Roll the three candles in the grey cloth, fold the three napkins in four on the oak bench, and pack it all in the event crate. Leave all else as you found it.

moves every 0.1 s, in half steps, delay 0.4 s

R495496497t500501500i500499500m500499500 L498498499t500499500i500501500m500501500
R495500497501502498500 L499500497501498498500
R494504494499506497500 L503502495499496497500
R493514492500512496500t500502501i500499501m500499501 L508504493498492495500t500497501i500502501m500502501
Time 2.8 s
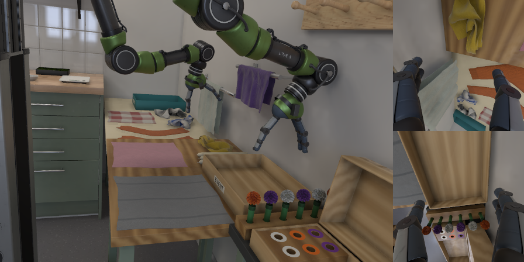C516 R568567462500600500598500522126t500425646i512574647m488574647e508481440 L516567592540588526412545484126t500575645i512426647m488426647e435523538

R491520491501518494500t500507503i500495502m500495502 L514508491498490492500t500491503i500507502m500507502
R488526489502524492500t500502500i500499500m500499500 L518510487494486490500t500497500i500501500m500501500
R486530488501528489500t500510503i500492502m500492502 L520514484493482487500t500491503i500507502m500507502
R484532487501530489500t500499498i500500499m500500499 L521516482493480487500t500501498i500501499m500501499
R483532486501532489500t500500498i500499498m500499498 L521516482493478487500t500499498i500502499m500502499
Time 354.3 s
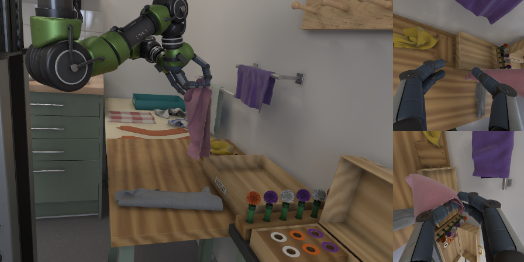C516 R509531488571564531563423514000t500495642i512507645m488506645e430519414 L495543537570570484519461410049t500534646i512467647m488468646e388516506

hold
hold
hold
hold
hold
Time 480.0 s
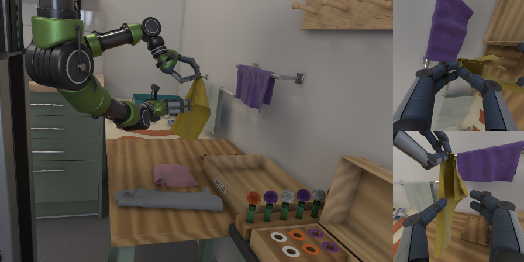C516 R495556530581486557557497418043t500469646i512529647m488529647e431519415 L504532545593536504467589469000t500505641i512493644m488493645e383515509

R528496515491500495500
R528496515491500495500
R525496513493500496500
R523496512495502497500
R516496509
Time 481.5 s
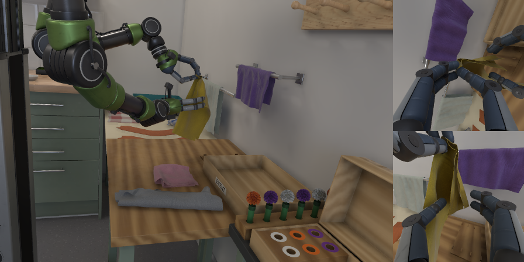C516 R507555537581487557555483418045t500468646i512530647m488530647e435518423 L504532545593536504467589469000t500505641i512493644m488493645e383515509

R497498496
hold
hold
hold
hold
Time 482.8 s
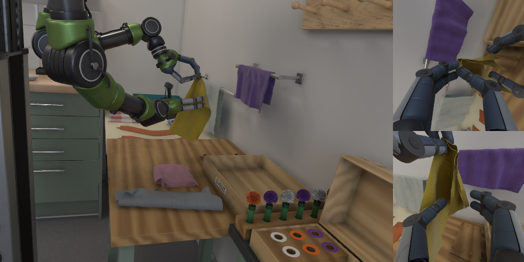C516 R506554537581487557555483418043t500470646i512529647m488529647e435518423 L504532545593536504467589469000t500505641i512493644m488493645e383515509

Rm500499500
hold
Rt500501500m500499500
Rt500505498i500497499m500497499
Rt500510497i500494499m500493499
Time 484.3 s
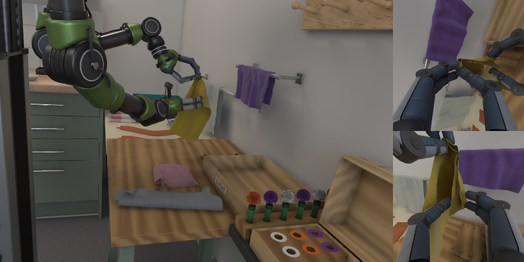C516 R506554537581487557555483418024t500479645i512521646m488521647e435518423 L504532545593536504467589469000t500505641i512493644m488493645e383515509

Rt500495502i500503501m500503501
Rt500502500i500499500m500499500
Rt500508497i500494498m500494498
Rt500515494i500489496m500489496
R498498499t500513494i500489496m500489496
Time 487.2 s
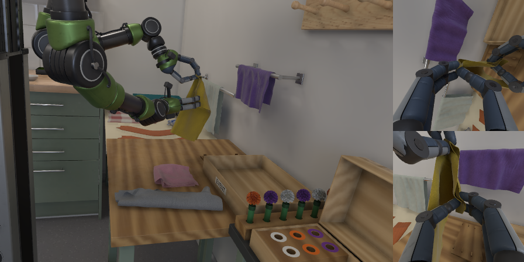C516 R506554537581487557555483418000t500495642i512507645m488507645e435518423 L504532545593536504467589469000t500505641i512493644m488493645e383515509

R491492518478488499500 L487502536502512501500
R491490518475486500500 L485500540502512501500
R491490518473486499500 L484502542500512500500
R492490519471486498500 L485502544500512500500
R491490520471486498500 L486504543502514501500
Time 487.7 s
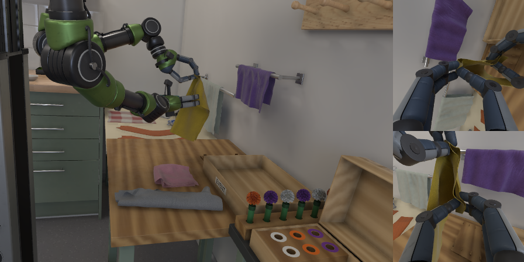C516 R505553540578492562559477422000t500495642i512507645m488507645e435518422 L502532549593537500465589471000t500505641i512493644m488493645e386516508

R491488520470486497500 L484504542502512501500
R491488518471486496500 L485504540502512501500
R491488518471488496500 L484504539500512500500
R491490518472488494500 L485504537502512501500
R490488519472488494500 L486504535503512499500
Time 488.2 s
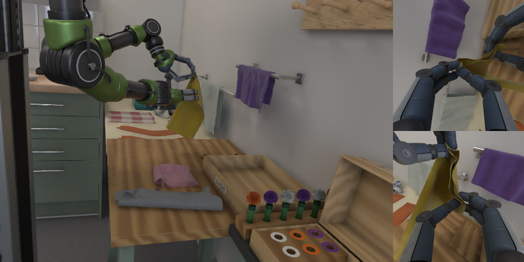C516 R503551545571505570566462435000t500495642i512507645m488507645e435518421 L500533559592537491462589475000t500505641i512493644m488493645e394517510

R491486518472488492500 L487504532502512501500
R491486518472488492500 L487506532500512500500
R491486518473488490500 L487506532500510500500
R491484518473488490500 L486506531502510501500
R490484515472488489500 L487506529503510499500
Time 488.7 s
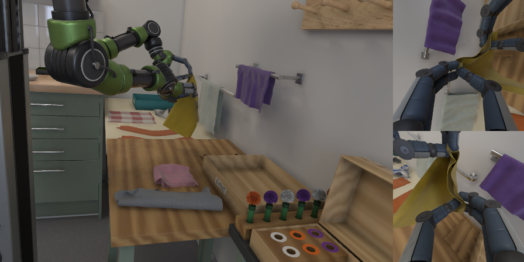C516 R501549549565518574570447452000t500495642i512507645m488507645e436518424 L497534567591537483460589479000t500505641i512493644m488493645e400518514

R490484515473488488500 L488506527503510499500
R490484515474488486500 L489508526500510500500
R490484515475486487500 L488508527500510500500
R491482516475486487500 L487508525500510500500
R490482515475486484500 L487508525503510499500
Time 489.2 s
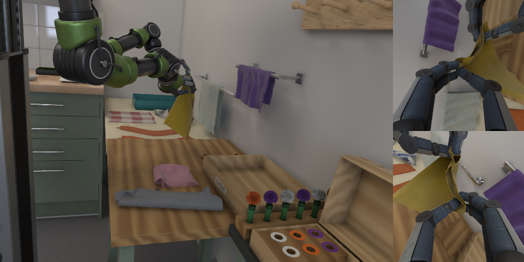C516 R499547554560529575569433471000t500495642i512507645m488507645e438517429 L494536574589537475458589483000t500505641i512493644m488493645e405519520

R490482515475488482500 L488508523503510499500
R488482514475488482500 L489510521503508499500
R491482513477488483500 L488508518500508500500
R492484511479488484500 L490508515500506500500
R494488508484492487500 L492506511500506500500
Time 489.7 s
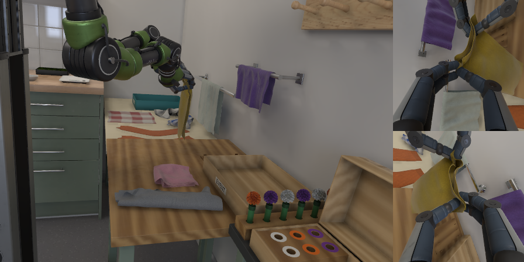C516 R497544558555537575562422492000t500495642i512507645m488507645e441516435 L492538580587537469457590487000t500505641i512493644m488493645e408519526

R495490504487494491500 L494504506
R496494500 L496502503
hold
R496498498
hold
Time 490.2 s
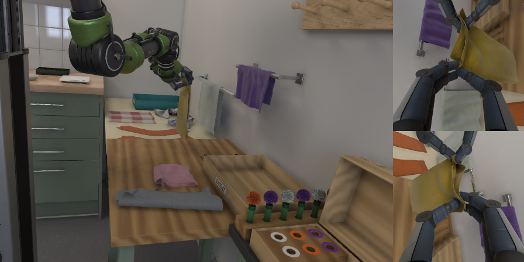C516 R495541560554542573553416509000t500495642i512507645m488507645e442514442 L490540584586537464457590490000t500505641i512493644m488493645e410518530

hold
hold
L497498496501502498500
hold
L498498495
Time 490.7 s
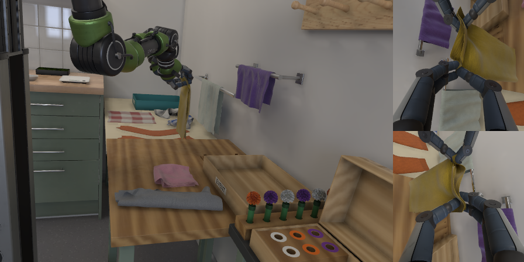C516 R495541561554543572552415512000t500495642i512507645m488507645e442513443 L490540585586537464457590490000t500505641i512493644m488493645e411518531

hold
hold
hold
hold
R501506498499500502500 L500506500501500503500
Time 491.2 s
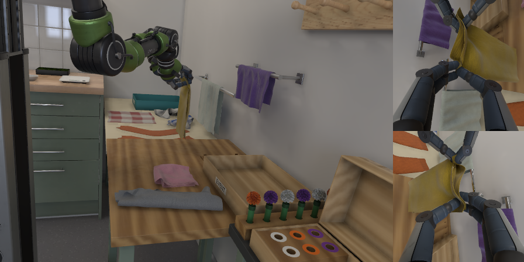C516 R495541561554543572552415512000t500495642i512507645m488507645e442513443 L490540585585536463458590490000t500505641i512493644m488493645e411518531

R502516496500500504500 L502516501499498506500
R505530496498500508500 L501530503499498511500
R503540495499500511500 L501540503498498512500
R498546495498498512500 L495546502498500512500
R489548492497500514500 L488546498497500514500
R470544488498500512500 L468542492498500512500
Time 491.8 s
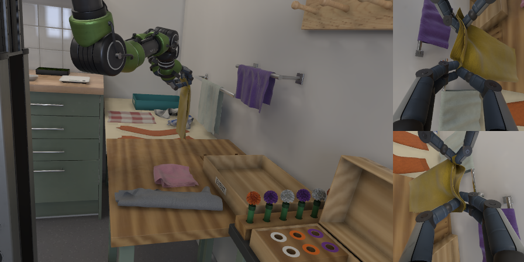C516 R495542561554544572553416512000t500495642i512507645m488507645e442513443 L490542585585538463456589490000t500505641i512493644m488493645e411518531

R451540485496500512500 L450538487498500512500
R439534483496500512500 L441534484498500512500
R439528483498500512500 L439530483498500512500
R441528484498500512500 L441530484498500512500
R442530485498498512500 L442530485498500512500
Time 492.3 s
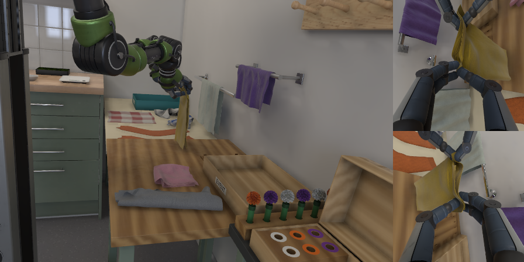C516 R494552560549550572560421514000t500495642i512507645m488507645e443513443 L488552585581545463448585488000t500505641i512493644m488493645e411518532

R446532487497500514500 L446532487497500514500
R447536485497500514500 L449534486497500514500
R449540484496500516500 L450538487496500516500
R451542485496498516500 L450542487498500517500
R452544488497500519500 L452544488497500519500
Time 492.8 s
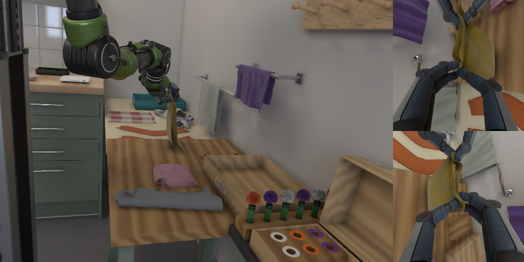C516 R481559557544555570567427515000t500495642i512507645m488507645e439515439 L475559582577551462440579487000t500505641i512493644m488493645e408519527

R455546487497500519500 L455546487497500519500
R457546488497500519500 L457546488497500519500
R455546487495498518500 L455546487497500519500
R455546487495500518500 L455546487496500520500
R455546487496500516500 L455546487496500520500
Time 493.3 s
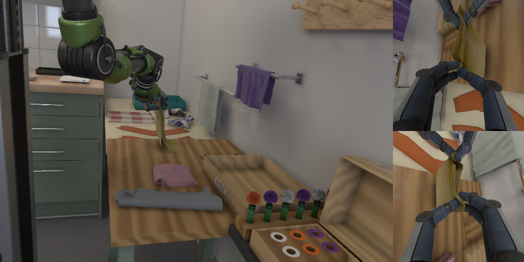C516 R470568555537562569575436517000t500495642i512507645m488507645e437516437 L464568580570559461432571484000t500505641i512493644m488493645e407519524

R457546488498500517500 L457546488496500520500
R457546488498500517500 L456546490496500520500
R457548488497500519500 L456546490496500520500
R455548487497500519500 L457546488495500522500
R455546487496498520500 L457544488495502522500
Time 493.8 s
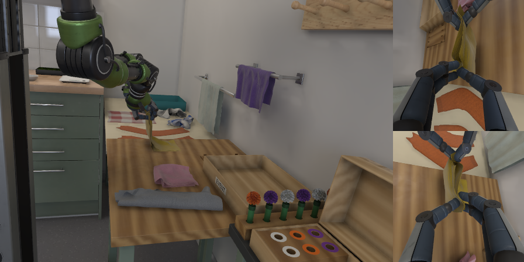C516 R460579552529569566583447519000t500495642i512507645m488507645e437516436 L455579577561567458422560482000t500505641i512493644m488493645e406519523

R455544487496498520500 L457544488496502525500
R455542487495500522500 L454542489496500525500
R454542489494500524500 L454542489495500527500
R457538488495500522500 L457538488496500525500
R461534488496500520500 L461534488497500523500
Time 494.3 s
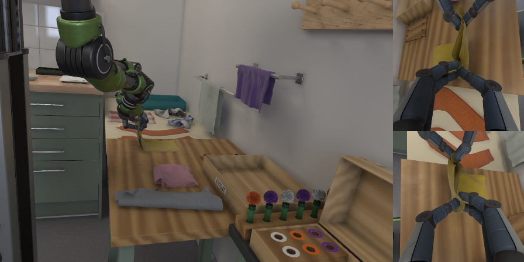C516 R451590550519574565589460520000t500495642i512507645m488507645e436515437 L445590575550574456414546480000t500505641i512493644m488493645e407519524

R469526490496500516500 L469526490497500519500
R477518492497500514500 L476518494497500514500
R485508494 L486510497
R493504496
Ri500491496
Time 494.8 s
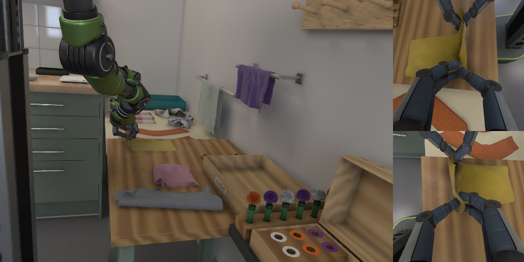C516 R440600548505579562595477521000t500495642i512507645m488507645e437514441 L434600573534581452406527479000t500505641i512493644m488493645e408519526

hold
hold
R501492498502500496500 L501492498502500496500
R504484500502500492500 L505484498502500492500
R509474500503500486500 L509474500503500486500
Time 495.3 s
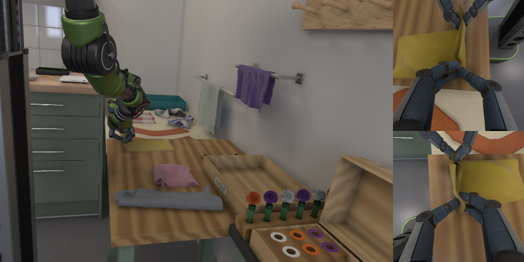C516 R438602547501580561596482522000t500495642i512507645m488507645e437514443 L432602573530582451405522478000t500505641i512493644m488493645e408519527

R514468503503500481500 L512466502504502480500
R522462505504500480500 L518460505505502478500
R528460508504500480500 L524460506506500476500
R534462509505500482500 L531462510505500478500
R538466514504500484500 L535466512504500480500
R544470515504500488500 L539470512502500483500
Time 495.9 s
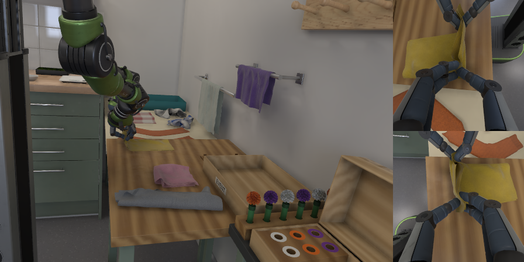C516 R440598548506578562595475521000t500495642i512507645m488507645e436515440 L434598573536580453407529479000t500505641i512493644m488493645e407519525

R546472516503500490500 L543474514503500486500
R549478515502500492500 L544478515502500488500
R551484516 L546484516
R551492516 L547490514
R552498517 L547498514
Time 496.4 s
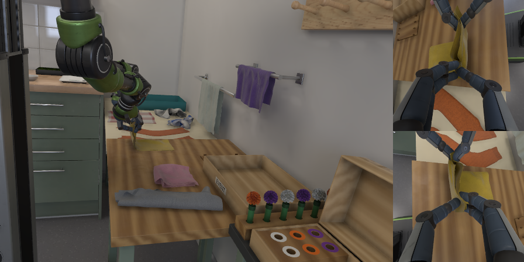C516 R447590550516575564590463521000t500495642i512507645m488507645e436515438 L441590575548575455413544481000t500505641i512493644m488493645e406519523

R552502517 L549502515499500502500
R553506515 L549506515501500503500
R550510513 L549508515500500504500
R549512515 L546512511499500506500
R542516511 L542516511498500508500
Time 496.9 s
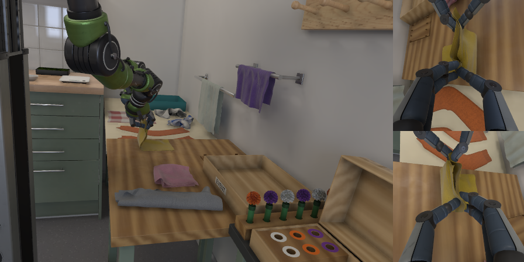C516 R459588554519574565589460521000t500495642i512507645m488507645e440513443 L451587579552573456415549481000t500505641i512493644m488493645e408518528

R537518511 L536518510499500511500
R528516506 L528516508499498511500
R520512504 L520512506
R509508500 L511506501500500504500
hold
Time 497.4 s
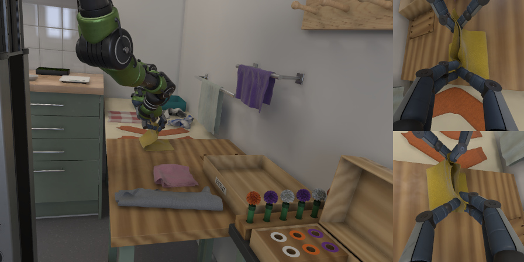C516 R470590558519574565589460521000t500495642i512507645m488507645e445510451 L462590582549575455413545481000t500505641i512493644m488493645e413517536

hold
hold
L496500498
R499508497e500510500 L498510499e501510503
R499526497e500528500 L499526497e501528503
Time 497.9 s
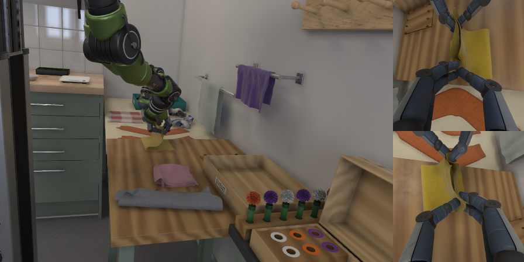C516 R474593560519574565589460520000t500495642i512507645m488507645e449507456 L466593584545577454411540480000t500505641i512493644m488493645e417516540

R499544497e501544503 L499542497e501544503
R499552497e501550503 L499550497e501552503
R499548497e500552500 L498550499e501552503
R499536497e500542500 L498538499e501542503
hold
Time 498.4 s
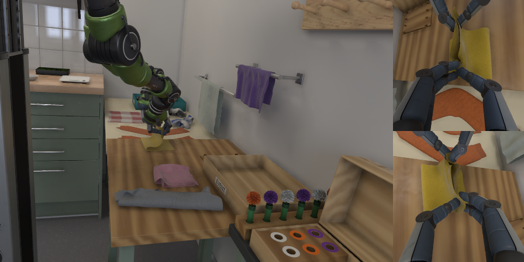C516 R474595559519574565589460520000t500495642i512507645m488507645e449508456 L466595584545577454411540480000t500505641i512493644m488493645e417518541

R498506499
hold
hold
hold
R501498498 L503498499499500502500
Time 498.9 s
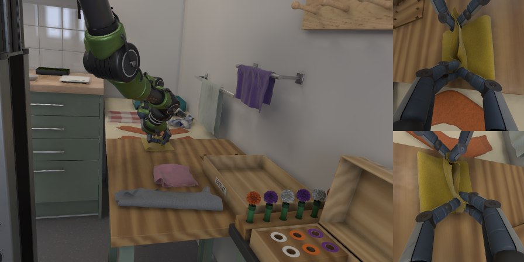C516 R474604559519574565589460521000t500495642i512507645m488507645e448518455 L466604584545577454411540480000t500505641i512493644m488493645e417528540

R505498498 L505498498500498504500
R509498500499500502500 L511498501500498509500
R512500502499500506500 L513498500501498512500
R518500505498500508500 L519500503501498514500
R520502504500500509500 L521502502502498517500
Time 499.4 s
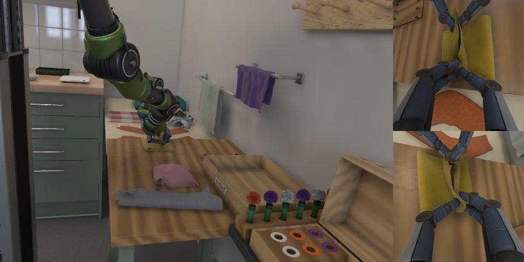C516 R475605560519574565589460520000t500495642i512507645m488507645e449518456 L466604584544577454410540480000t500505641i512493644m488493645e417527541

R520502504498500508500 L520502504502498517500
R517502502498500508500 L519500503502498517500
R512500502498500508500 L512500502501498514500
R507500499499500506500 L509500500502498510500
L504500500502500505500
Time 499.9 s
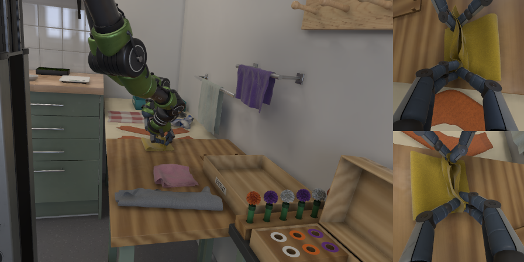C516 R478605561515575564591464521000t500495642i512507645m488507645e452515460 L470605585537582456407531479000t500505641i512493644m488493645e420526544

hold
L499498497
hold
R499498497
hold
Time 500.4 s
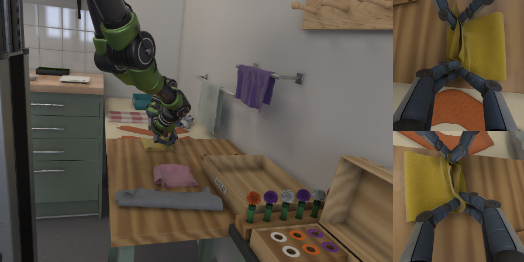C516 R480606561512577563593469521000t500495642i512507645m488507645e457510465 L473605585530585457405523478000t500505641i512493644m488493645e424525547

hold
hold
L498498499
Lt500493497i500507497m500507497
Rt500505498i500494498m500494498 Lt500496499i500504499m500505498
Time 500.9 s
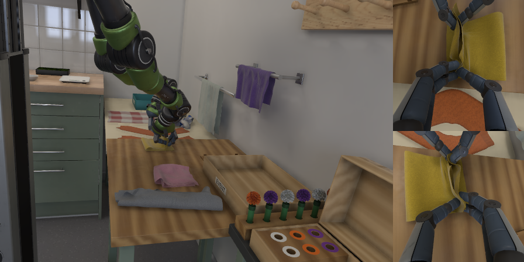C516 R480606561512577563593469521000t500495642i512507645m488507645e457510465 L473605585530585457405523479000t500505641i512493644m488493645e425525547

R499498497t500497501i500501500m500501500 L501498498t500497500m500504499
R501498498t500491504i500506502m500506502 Lt500500501i500501500m500502500
R503498499500502500500t500488504i500508502m500509502 L503498499t500507502i500496501m500496501
R503498499i500508502 L503498499t500511503i500492501m500492501
R503496499i500505500 L504498500m500493501
R504496500t500497500i500503500m500503500 L504498500t500508502i500493501m500493501
R505498498501500498500t500497500i500503500m500503500 L506498501t500505501i500495501m500495501
R507498499 L507498499t500504500m500496500
R510498498500500496500t500497500i500503500m500503500 L509498500t500504500i500497500m500496500
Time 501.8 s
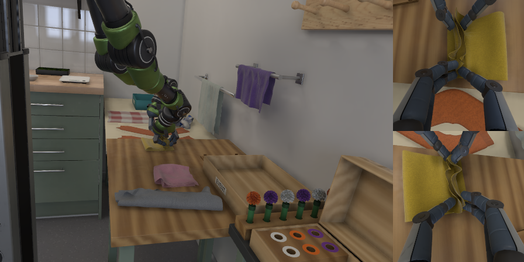C516 R481606562512577563593469521012t500485646i512514647m488514647e458509466 L473605586530585457405523479003t500510644i512490646m488490646e425524547

R515496501502500492500 L513498500501500498500
R518496501502500488500 L519498503502500496500i500498500
R520496501504500484500 L521498502501498494500
R520494501504500484500 L523496503503498490500
R518486501504500484500 L521488502505498487500
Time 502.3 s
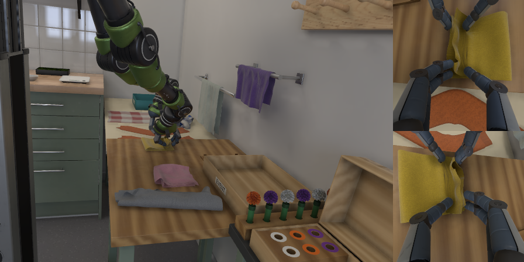C516 R483606562513576563592468520021t500480646i512518647m488518647e459507468 L475606586530585457405523479020t500519645i512482647m488482647e426524548

R515476497503500486500i500501500m500501500 L520478501509500484500i500499500m500499500
R510470490503500486500 L513472498511498483500
R505466482503500490500t500498500i500502500m500502500 L507468495513498484500t500501500i500498500m500499500
R502464476502500492500 L503466490514496487500m500499500
R501464473 L501464489514494491500t500502500m500499500
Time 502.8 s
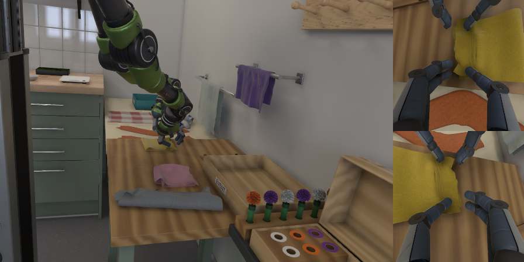C516 R487605563521573565588458520024t500479646i512519647m488520647e458509466 L480605587535584459407528478024t500521646i512481647m488480647e427523549

R501470473502500496500i500501500 L501470489513494493500i500499500
R498476478 L500476491511496497500
R499486486
L499492497
hold
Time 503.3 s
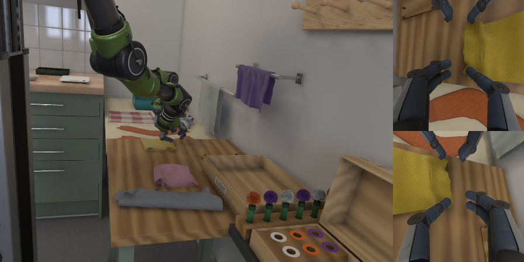C516 R489598560526571566585451519027t500477646i512521647m488521647e452517455 L482599587544583467410540480026t500522646i512479647m488479647e421527541

hold
hold
R497488496e499490502 L499488497e500492500
R497472496e499474502 L497472496e500474500
R497452496e499458502 L499452497e500458500
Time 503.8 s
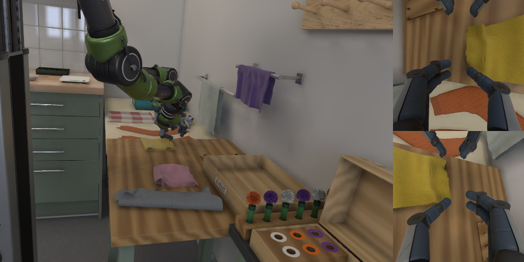C516 R489595557526570566585450519028t500477646i512522647m488522647e451520451 L482596586546584472411542480028t500523646i512478647m488479647e419528538

R498440499e500450500 L499440497e500450500
R498438499e500448500 L498438499e500450500
R498442499e501448503 L498442499e500450500
R499446497e501448503 L498446499e500448500
R499456497e502446505 L499456497e501448503
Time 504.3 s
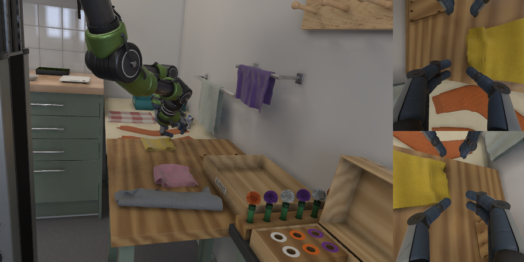C516 R489591557526570566585450519028t500477646i512522647m488522647e450517451 L482592586546584472411542480028t500523646i512478647m488479647e419524538

R499472497e503456506 L499472497e501460503
hold
hold
hold
hold
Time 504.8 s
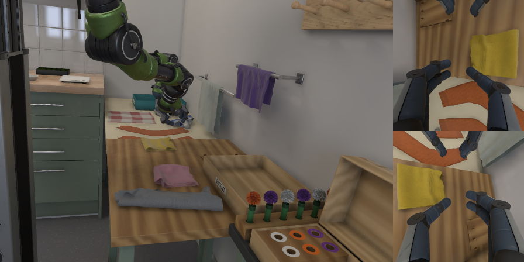C516 R489579557526570566585450519028t500477646i512522647m488522647e450506451 L482580586546584472411542480028t500523646i512478647m488479647e419513538

hold
R499498486504502502500m500501500 L500490496503498495500
R499498472510502507500t500499500i500501500 L505480496506498489500
R502496454516502513500m500501500 L509466491507498483500
R504494438523504517500t500498500i500502500m500502500 L517454489510498478500m500499500
R506494426528506520500 L524444481513496471500
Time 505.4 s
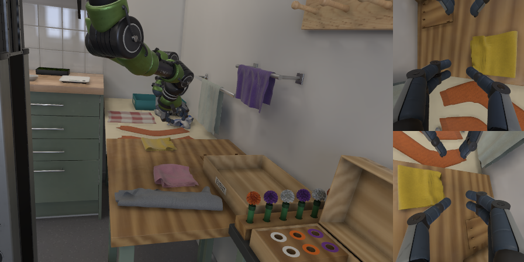C516 R489578557526570566585450519028t500477646i512522647m488522647e450503451 L482578586546584472411542480028t500523646i512478647m488479647e419510538

R507494420533508520500i500502500m500502500 L531436476515494467500
R509494421534510516500 L538430468516494466500
R509494423535512512500t500498500m500501500 L545426463518492467500t500501500i500499500m500499500
R509492428532512508500i500501500 L553422451518492467500
R509490432531514505500i500501500m500501500 L558420443517490464500
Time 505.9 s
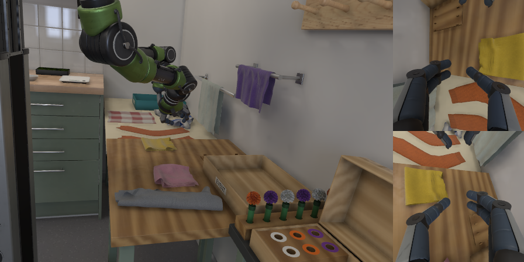C516 R490577548522564574590457511031t500475646i512523647m488523647e448507440 L486571585557579478418554481028t500523646i512478647m488478647e415512532

R510490435528516506500 L563420434516490466500i500499500
R509490437528518506500i500501500m500502500 L566422429515488467500
R511490438527518505500 L566426424514488469500
R510490439525518504500t500499500i500502500 L564432423513490471500t500501500i500499500m500499500
R509490441524518502500 L565438421511490472500
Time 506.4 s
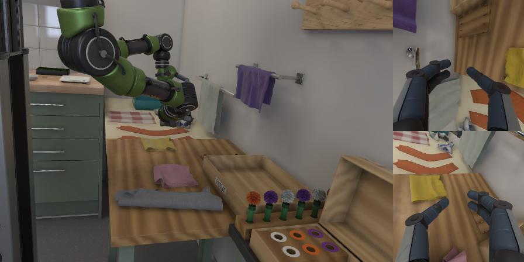C516 R492576532523546586594465494035t500473646i512525647m488525647e441512424 L497555576576564491435575485030t500524646i512477647m488477647e406513521

R508492443522518501500t500498500m500501500 L564442419511490472500
R509492446522518498500t500499499 L566444415510490473500
R511490447520518497500t500499499 L566446411511492476500t500501500i500499500m500499500
R509490446520520497500 L565450408510492478500
R508490443521522495500t500499500i500501499m500501499 L564454407507492479500
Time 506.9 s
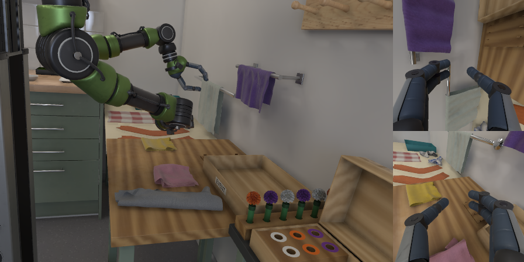C516 R495573519533530589593472475037t500473646i512527647m488527647e433513415 L511539561589546505455588490031t500525646i512476647m488476647e397512516

R507490440519524494500 L560460410506492480500
R509490437519524494500t500499500i500502500m500502500 L557464410505492482500
R508486430519526494500t500499500 L556470412505492487500
R508486422519530494500t500498500 L552474412504492488500t500501500i500499500m500499500
R504484416518534492500 L551476414504492488500
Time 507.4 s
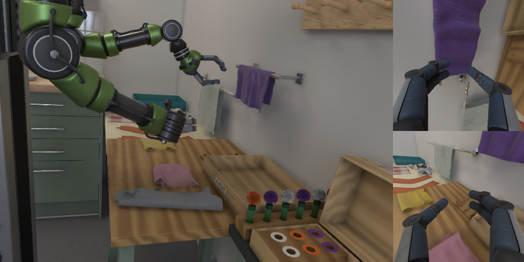C516 R497571507546515587587476458039t500471645i512527647m488527647e426513410 L527528542595529515472596494033t500526646i512475647m488475647e396512519

R504484412517536489500i500501500m500501500 L548478415503492490500
R502486412517536489500 L543482421502492492500
R500486420516534491500 L535488430501494494500
R498488436513528493500 L527492446502496496500
R499490452508520493500 L518494462501498498500
